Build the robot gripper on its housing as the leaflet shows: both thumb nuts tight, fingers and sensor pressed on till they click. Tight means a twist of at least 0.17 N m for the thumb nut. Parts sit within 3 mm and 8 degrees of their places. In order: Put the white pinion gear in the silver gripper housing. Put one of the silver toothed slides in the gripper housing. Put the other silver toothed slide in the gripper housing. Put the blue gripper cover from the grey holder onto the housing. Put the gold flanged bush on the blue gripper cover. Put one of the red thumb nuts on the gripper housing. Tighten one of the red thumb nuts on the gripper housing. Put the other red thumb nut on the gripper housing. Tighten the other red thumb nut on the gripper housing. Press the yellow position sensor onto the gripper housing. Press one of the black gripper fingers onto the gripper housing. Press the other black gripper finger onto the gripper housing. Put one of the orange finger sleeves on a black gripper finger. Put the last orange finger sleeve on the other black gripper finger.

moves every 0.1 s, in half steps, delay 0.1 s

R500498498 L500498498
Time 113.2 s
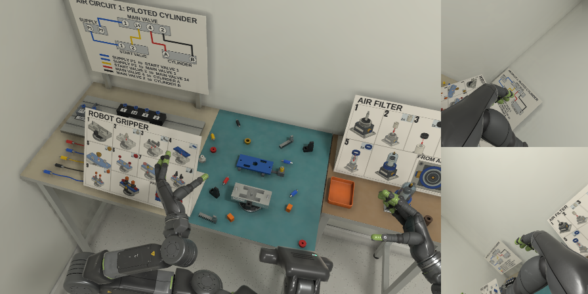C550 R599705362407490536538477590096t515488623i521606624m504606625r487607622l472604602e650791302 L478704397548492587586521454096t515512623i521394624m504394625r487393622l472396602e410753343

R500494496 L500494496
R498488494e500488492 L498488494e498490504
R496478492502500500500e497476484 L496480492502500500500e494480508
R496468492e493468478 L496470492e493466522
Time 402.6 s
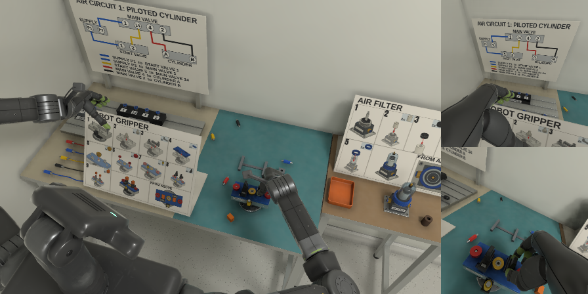C550 R535768422474596507529500596004t515533624i515562625m506544572r490541563l479539558e565724319 L411712455557581513523500403096t515512623i521394624m504394625r487393622l472396602e343639372

R500496497i502488496m500500497r500500497
R503496498m500500497l500500498
R503494498m500500497r499500497l500500498
R503492498
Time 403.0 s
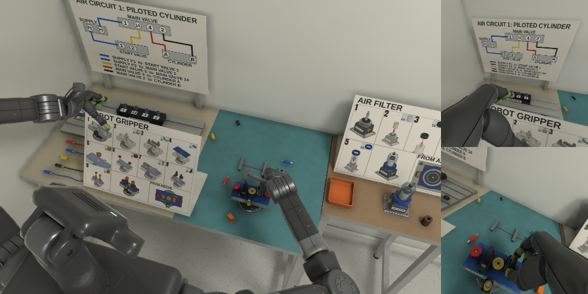C550 R535768422474596507529501596004t515533624i515562625m506544568r491541560l479540555e566724319 L411712455557581513523500403096t515512623i521394624m504394625r487393622l472396602e343639372

R500490497m500500497r500501497l500501498
R500490497
Rm500500497r500501498l500501498
R500490497
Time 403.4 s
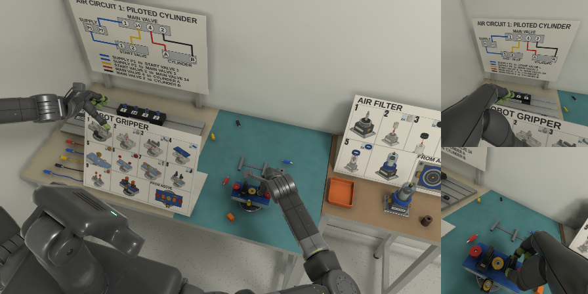C550 R535768422474596507529501596004t515533624i515562625m506544565r490541557l479540553e566724319 L411712456557581513523500403096t515512623i521394624m504394625r487393622l472396602e343639372

hold
Rm500501499r500501499l500501499
hold
Rt501506498i501493498
Rt501500500i500500501m500499501r500499501l500499501
Rt500499500i500501500
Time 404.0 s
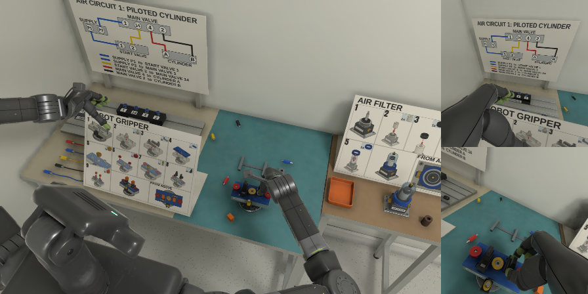C550 R535768422474596507529500596006t515533624i515562626m506545563r490542556l478542551e566724319 L411712455557581513523500403096t515512623i521394624m504394625r487393622l472396602e343639372

Rt500499500i500501500
R500500497t500498500i500502499
Rt500497500i500503500
Rt500493500i500505500m500500502r500499502l501499502
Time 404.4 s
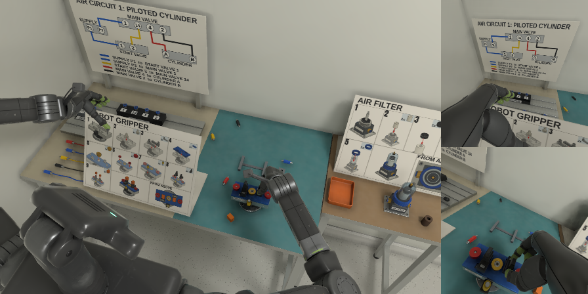C550 R535767421474596508529500596008t515531625i515565626m506544564r490541557l478541552e566723319 L411712455557581514523500403096t515512623i521394624m504394625r487393622l472396602e343639372

Rm500498504r500501504l501498503
Rt500496500m500500507r500499505l501499505
Rm500500506
Rm500500502r500500502l500500503
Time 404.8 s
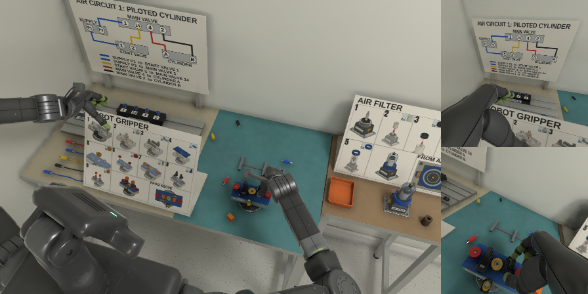C550 R535767421474596507529500596016t515525625i515569626m506543569r490541561l479539556e566723319 L411712455557581513523500403096t515512623i521394624m504394625r487393622l472396602e343639372

Rm500500502r500500502
Rm500500502l500500502
Rr500500502
R499496498m500500502r500500502
R500494497m500501502
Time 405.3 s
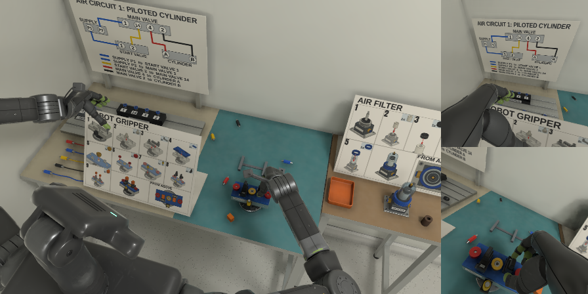C550 R535767421474596507529500596016t515524625i515570626m506543573r490540565l478539559e566723319 L411712455557581513523500403096t515512623i521394624m504394625r487393622l472396602e343639372

R502490499
R503484498
R505474496
R506466495
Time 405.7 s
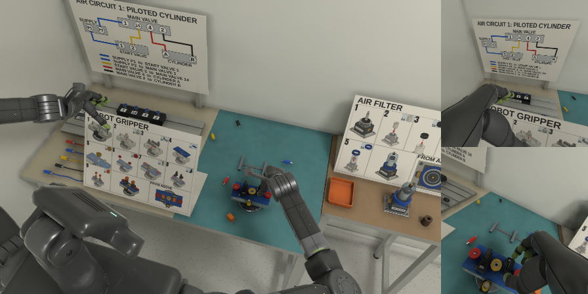C550 R536764421474596507529500596017t515524625i515570626m506544574r490540565l478539559e566722319 L411712455557581513523500403096t515512623i521394624m504394625r487393622l472396602e343639372

R506464495
R505468496
R502478496
hold
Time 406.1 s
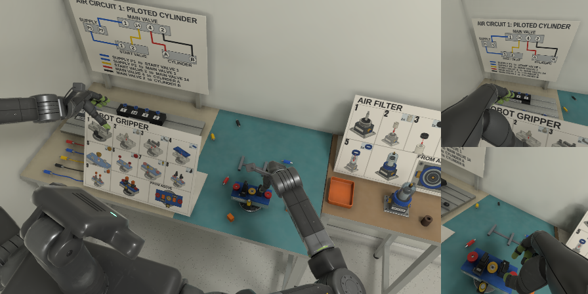C550 R537759421474596507529500596017t515524625i515570626m506544574r490540565l478539559e568720319 L411712455557581513523500403096t515512623i521394624m504394625r487393622l472396602e343639372

hold
hold
R502490496502512503500t500501500i500499500
R504482492504524505500
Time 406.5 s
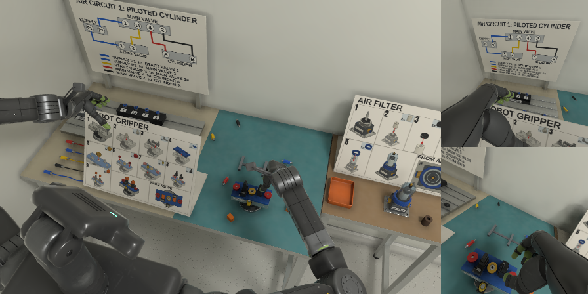C550 R537758421473596509531500595017t515525625i515569626m506544574r490540565l478539559e568720319 L411712455557581513523500403096t515512623i521394624m504394625r487393622l472396602e343639372

R511488485504534509500
R517500475505542511500
R524518468508556511500
R526528464511566512500e493528463
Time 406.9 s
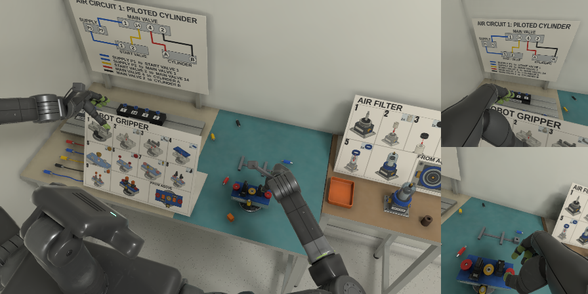C550 R540758417471593521558500581016t515525625i515569626m506544574r490540565l478539559e568723313 L411712455557581513523500403096t515512623i521394624m504394625r487393622l472396602e343639372

R526538464511570512500e486534468
R524538465514572512500
R520542466516572508500
R518542467518572507500
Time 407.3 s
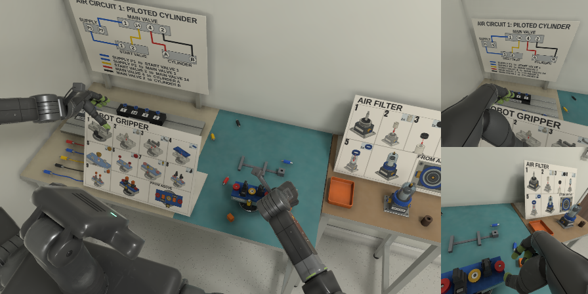C550 R546767411482587545593500538016t515525625i515569626m506544574r490540565l478539559e564731307 L411712455557581514523500403096t515512623i521394624m504394625r487393622l472396602e343639372

R518546470518572504500
R517546473517572503500e447554509
R517546480517570500500e442552522
R520544490516568498500e438548533
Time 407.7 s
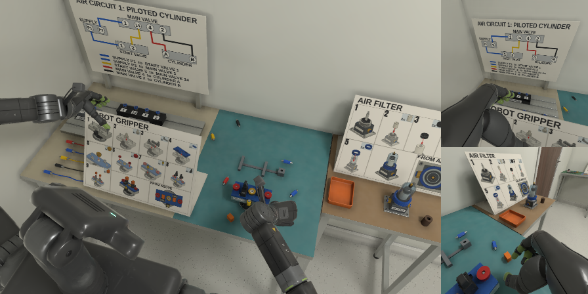C550 R551774407503581558600500495016t515525625i515569626m506544574r490540565l478539559e554742308 L411712455557581514523500403096t515512623i521394624m504394625r487393622l472396602e343639372

R518544501515564497500e434544546
R515536511512558496500e436532554
R512526513509544496500e448520551
R508516511506532495500e462510540
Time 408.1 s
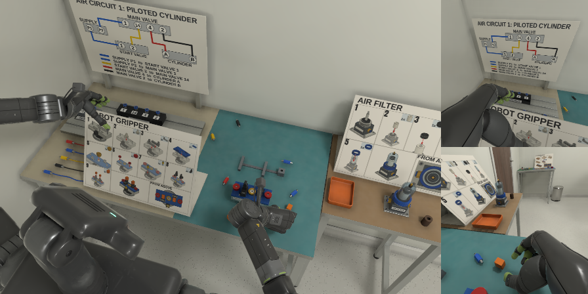C550 R555782408528576559590501457016t515525625i515569626m506544574r490540565l478539559e541749316 L411712455557581514523500403096t515512623i521394624m504394625r487393622l472396602e343639372

hold
hold
R502498499500502500500
hold
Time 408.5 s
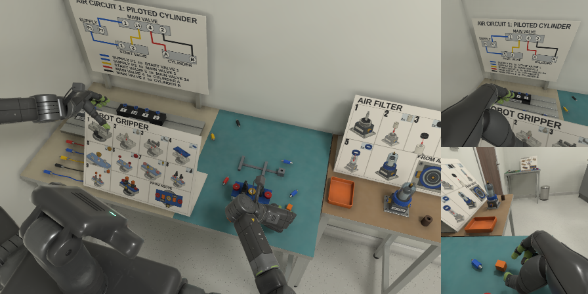C550 R556783409534574558586500450016t515525625i515569626m506544574r490540565l478539559e539750319 L411712455557581513523500403096t515512623i521394624m504394625r487393622l472396602e343639372

hold
hold
hold
R506506505500502500500
R512512513500504500500
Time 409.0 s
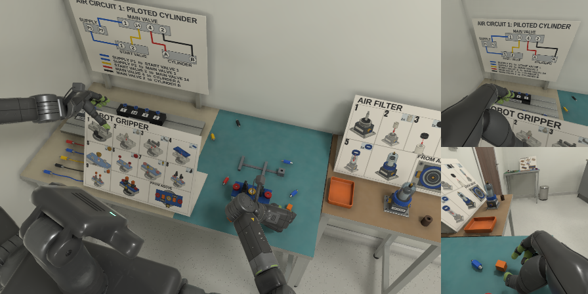C550 R556783410534574558586500449016t515525625i515569626m506544574r490540565l478539559e538750320 L411712455557581513523500403096t515512623i521394624m504394625r487393622l472396602e343639372

R517518520501504502500
R520520520501504502500
R517518517
R515512514
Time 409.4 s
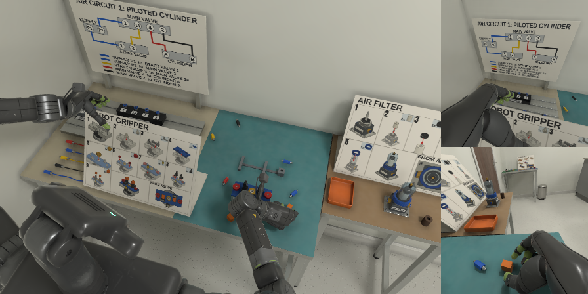C550 R560787414535574557585501447016t515525625i515569626m506544574r490540565l478539559e536749324 L411712455557581513523500403096t515512623i521394624m504394625r487393622l472396602e343639372

R510508507
R507504502t500503500i500496500
Rt500505500i500493500
Rt500505500
